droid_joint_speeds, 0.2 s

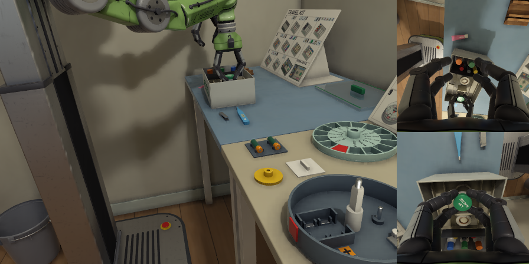R joints -36 2 55 42 137 124 -3, 465 77 896, -1 -1 -100, -100 8 1, 14, tips 19 -15 146, 18 14 146, -18 14 146, -18 -15 146. L joints 15 -28 83 60 66 -155 -121, 440 294 994, -1 0 -100, 99 14 -1, 42, tips 18 29 146, 18 -29 146, -18 -29 146, -18 29 146. Torso joints 779. Base. Camera 229 -894 1147, 10 91 -41, 98 -15 -11

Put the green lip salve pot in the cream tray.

[-0.01, 0.04, -0.14, 0.00, 0.09, -0.15, 0.09, 1.00, 0.000, 0.000, 0.000, 0.000, 0.000, 0.000, 0.000, 0.000, 0.000, 0.000, 0.000, 0.000, 0.01, 0.01, -0.01, 0.00, 0.00, 0.00, -0.01, 0.67, 0.000, 0.000, 0.000, 0.000, 0.000, 0.000, 0.000, 0.000, 0.000, 0.000, 0.000, 0.000, 0.000, 0.000, 0.000, 0.00]
